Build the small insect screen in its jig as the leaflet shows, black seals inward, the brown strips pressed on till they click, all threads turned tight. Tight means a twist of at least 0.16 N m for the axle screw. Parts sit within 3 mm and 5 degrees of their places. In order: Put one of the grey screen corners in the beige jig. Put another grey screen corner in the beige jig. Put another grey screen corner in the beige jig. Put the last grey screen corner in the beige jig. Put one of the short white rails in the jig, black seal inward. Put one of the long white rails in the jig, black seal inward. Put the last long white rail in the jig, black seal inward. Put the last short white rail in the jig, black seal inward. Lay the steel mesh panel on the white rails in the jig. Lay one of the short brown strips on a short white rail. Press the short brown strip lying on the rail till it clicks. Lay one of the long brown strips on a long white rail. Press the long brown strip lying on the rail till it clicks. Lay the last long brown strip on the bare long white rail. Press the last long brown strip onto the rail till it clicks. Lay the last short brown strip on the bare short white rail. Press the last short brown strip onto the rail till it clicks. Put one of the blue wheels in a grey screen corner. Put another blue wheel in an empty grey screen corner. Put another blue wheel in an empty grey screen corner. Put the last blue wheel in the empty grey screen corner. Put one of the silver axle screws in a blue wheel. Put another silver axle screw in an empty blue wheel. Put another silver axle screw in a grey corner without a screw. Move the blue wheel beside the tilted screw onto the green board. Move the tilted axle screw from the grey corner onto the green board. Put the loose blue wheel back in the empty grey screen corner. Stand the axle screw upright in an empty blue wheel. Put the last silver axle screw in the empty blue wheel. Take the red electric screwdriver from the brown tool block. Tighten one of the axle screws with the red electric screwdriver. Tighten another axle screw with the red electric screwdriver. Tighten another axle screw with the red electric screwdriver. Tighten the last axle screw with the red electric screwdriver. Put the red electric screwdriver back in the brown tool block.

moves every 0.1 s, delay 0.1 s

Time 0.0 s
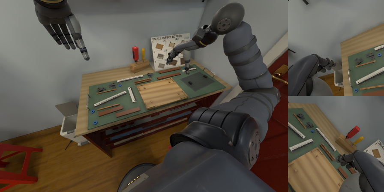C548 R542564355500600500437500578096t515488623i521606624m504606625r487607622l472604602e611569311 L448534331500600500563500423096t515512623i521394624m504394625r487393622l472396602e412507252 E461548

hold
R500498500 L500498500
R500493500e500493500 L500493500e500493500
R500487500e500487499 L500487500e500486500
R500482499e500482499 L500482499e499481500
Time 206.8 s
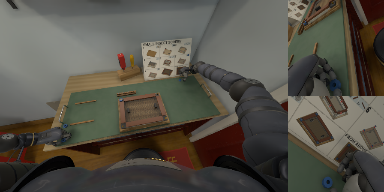C555 R582650402500600500481500598021t516521606i517572607m506543574r490540566l479540559e597573305 L382658277500600500416500445010t517472606i518437608m507456572r490460565l479461559e366554212 E500555

Lt500495498i501507497m500500497r500500497l501500497
L500496500m500500497r500500497
L500489500m500500497l501500497
L503481502i501508497m500500497r500500497
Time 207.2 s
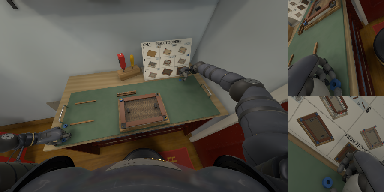C555 R582650402500600500481500598021t516521606i517572607m506543574r490540566l479540559e597573305 L382658277500600500416500445010t518471606i518436608m507456569r491460562l480461556e366554212 E500555

L508474507500499500500m500500497l500500498
L518474514500498500500m500500497r499499497l500499498
L530481521500497500500
L540488526500497500500m500499498l500499499
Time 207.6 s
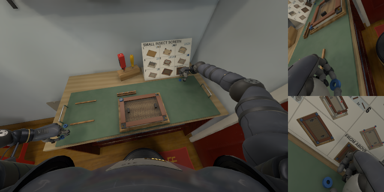C555 R582650402500600500481500598021t516521606i517572607m506543574r490540566l479540559e597573305 L387647282500600500418500443009t518471606i518437608m507456565r490459558l479461553e366549210 E500555

L544494527500497500500
L545498526500496500500m500499498r500499499l500499499
L545499525500496500500
L547499523500496499500
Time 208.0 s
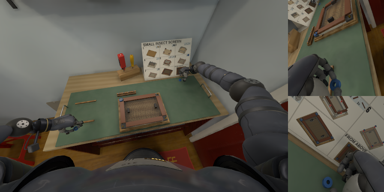C555 R582650402500600500481500598021t516521606i517572607m506543574r490540566l479540559e597573305 L407645293499600500421499439010t518471606i518437608m507455563r490459557l479459552e363549224 E500555

L548499522500496499500r500499499l500499499
L548499521500496500500
L548500520500496500500
L548500518500496500500
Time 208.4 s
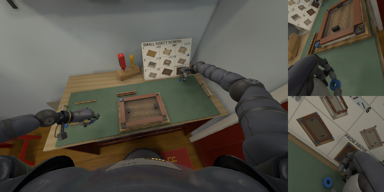C555 R582650402500600500481500598021t516521606i517572607m506543574r490540566l479540559e597573305 L428644303500600499424499435010t518471606i518437608m507455562r490458556l478458551e363555242 E500555

L548500517501496500500e509516548
L548499516501496500500
L548499514500496500500
L548500511500496500500
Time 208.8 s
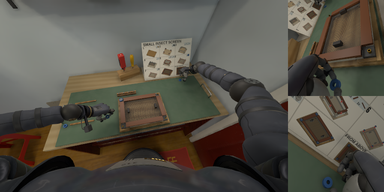C555 R582650402500600500481500598021t516521606i517572607m506543574r490540566l479540559e597573305 L449644310500600500427500431010t518471606i518437608m507455562r490458556l478458551e368563263 E500555

L548499510501496500500
L548499509501496500500
L548500508500496500500e531523540
L548500506500496499500e536521538
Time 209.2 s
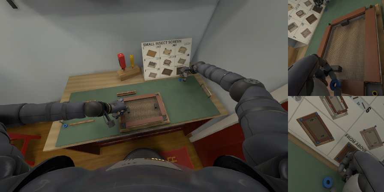C555 R582650402500600500481500598021t516521606i517572607m506543574r490540566l479540559e597573305 L471644315500600500431500427010t518471606i518437608m507455562r490458556l478458551e380574282 E500555

L549499504500496500500e539522535
L549500502500496500500e542522532
L548500500500497500500e545520528
L548499499501497500500e546519524
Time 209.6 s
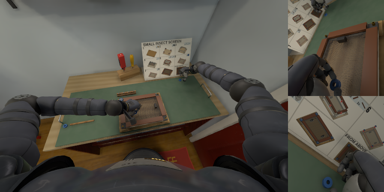C555 R582650402500600500481500598021t516521606i517572607m506543574r490540566l479540559e597573305 L490644316500600499435499424010t518471606i518437608m507455562r490458556l478458551e394581293 E500555

L549499497501496500500e549518521
L549500496500496500500e550517517
L548500495500497500500e550515513
L546500493500497500500e549513509
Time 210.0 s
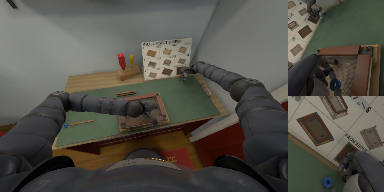C555 R582650402500600500481500598021t516521606i517572607m506543574r490540566l479540559e597573305 L514644315500600499440499420010t518471606i518437608m507455562r490458556l478458551e421591304 E500555

L544500491501497500500t498496498i502508496r500499500e547511505
L537501491501497500500e541509502
L528504492e530507500
L517504494500499499500
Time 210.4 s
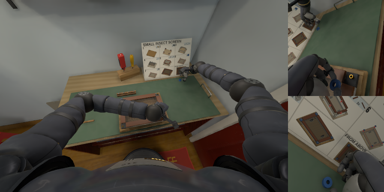C555 R582650402500600500481500598021t516521606i517572607m506543574r490540566l479540559e597573305 L532645312499600500444500417010t517471606i518437608m507455562r490457556l478458551e439595305 E500555

L507502497
hold
hold
hold
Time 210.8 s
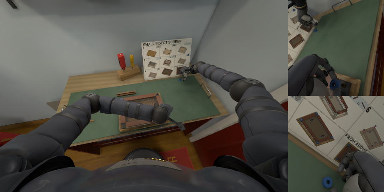C555 R582650402500600500481500598021t516521606i517572607m506543574r490540566l479540559e597573305 L535645311500600500444500417010t517471606i518437608m507455562r490457556l478458551e441596305 E500555

L503506498
L505511496
L504510497
L501506498
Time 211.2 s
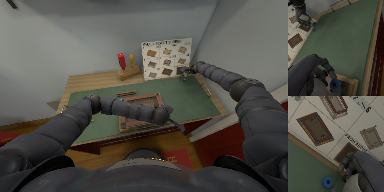C555 R582650402500600500481500598021t516521606i517572607m506543574r490540566l479540559e597573305 L536648310500600500444500417010t517471607i518437608m507455562r490457556l478458551e442598304 E500555

L500503499
L500501500
L501501501
L500501501
